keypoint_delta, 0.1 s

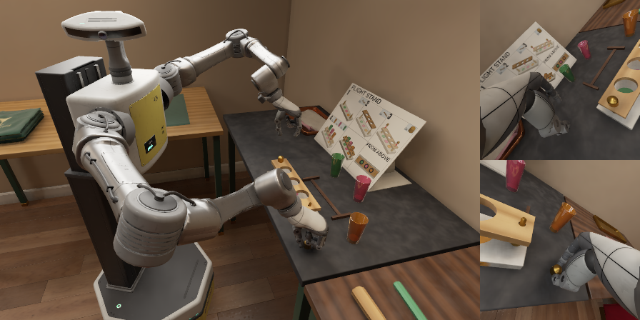R 196 650 571, 0 100 0, 98 0 -20, 6, tips 16 34 134, 17 66 135, 7 47 77, -11 44 69. L 190 527 1022, 0 100 0, -98 0 18, 26, tips 14 -21 134, 17 -80 135, 7 -47 80, -11 -43 71. Base. Camera 670, 0 54 84, 100 0 0

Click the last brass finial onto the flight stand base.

R500483501506500498494500501t500506499i500495499m500500497r500500497 L500500500504500500495500501t500500500i500501500m500500500r500500500 B500500500
